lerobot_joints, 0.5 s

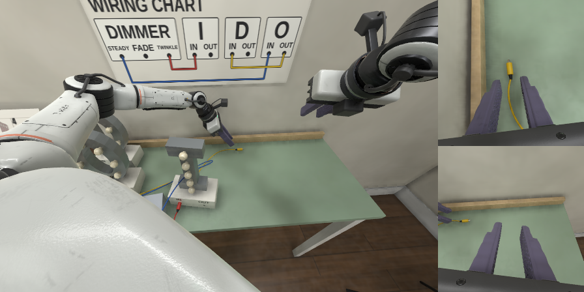R joints 113 16 -100 93 -103 61 59, 586 46 339, 60 28 -75, 42 -91 0, 31. L joints 83 55 -105 74 -65 43 -43, 606 309 74, 36 -40 -84, -75 -67 0, 31. Torso joints 400. Base. Head 35 45. Camera 136 47 572, 58 41 -71, 57 -82 0
{"right_j1.pos": 113.5, "right_j2.pos": 16.3, "right_j3.pos": -99.5, "right_j4.pos": 92.9, "right_j5.pos": -102.7, "right_j6.pos": 61.2, "right_j7.pos": 59.1, "right_grip.pos": 24, "left_j1.pos": 83.2, "left_j2.pos": 55.1, "left_j3.pos": -104.7, "left_j4.pos": 73.7, "left_j5.pos": -65.0, "left_j6.pos": 42.9, "left_j7.pos": -42.8, "left_grip.pos": 24, "t1.pos": 400.2, "forward.pos": 0.0, "left.pos": 0.0, "turn_left.pos": 0.0, "pan.pos": 34.9, "tilt.pos": 44.9}

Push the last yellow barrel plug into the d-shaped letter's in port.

{"right_j1.pos": 113.5, "right_j2.pos": 16.3, "right_j3.pos": -99.5, "right_j4.pos": 92.9, "right_j5.pos": -102.7, "right_j6.pos": 61.2, "right_j7.pos": 59.1, "right_grip.pos": 24, "left_j1.pos": 79.3, "left_j2.pos": 49.5, "left_j3.pos": -103.8, "left_j4.pos": 67.6, "left_j5.pos": -64.0, "left_j6.pos": 40.8, "left_j7.pos": -44.4, "left_grip.pos": 24, "t1.pos": 400.2, "forward.pos": 0.0, "left.pos": 0.1, "turn_left.pos": 0.0, "pan.pos": 34.9, "tilt.pos": 44.9}
